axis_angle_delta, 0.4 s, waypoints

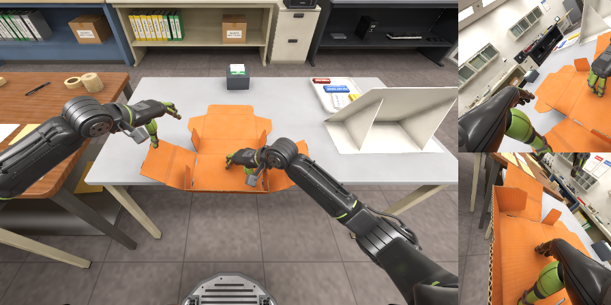R 469 -39 796, 2 2 -100, 65 76 3, 96, tips 14 -9 124, 21 104 125, 5 106 125, -12 107 121, -28 104 102. L 523 192 962, 27 -11 -96, -83 48 -29, 96, tips 15 10 124, 21 -103 125, 4 -104 126, -12 -104 122, -27 -101 104. Base. Head 0 50. Camera 97 2 1363, 64 0 -77, 0 -100 0

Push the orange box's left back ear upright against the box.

right position: 0.6 1.2 0.9; rotation: 0.00 0.02 1.00 19.4; gripper: 9.6; thumb: 0.1 -0.2 0.0; index: 0.0 0.1 -0.1; middle: -0.1 0.0 0.0; ring: 0.0 0.0 0.0; little: 0.0 0.0 0.0
left position: 5.7 -2.7 -1.9; rotation: 0.32 0.00 -0.95 31.0; gripper: 6.5; thumb: 0.0 -1.3 0.1; index: 0.0 2.1 0.0; middle: 0.0 2.1 0.0; ring: 0.0 2.0 0.0; little: 0.0 1.9 0.5
base: 0.0 0.0 0.0
head: 0.1 0.0
